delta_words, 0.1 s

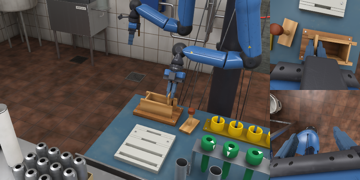R -29 687 1670, -13 99 5, 9 -3 100, 94. L 169 755 1121, -20 88 -43, -90 1 44, 11. Base. Camera 891, 0 54 84, 100 1 0

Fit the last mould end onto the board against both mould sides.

R right 0 L down 2 tipaway 0 close 11
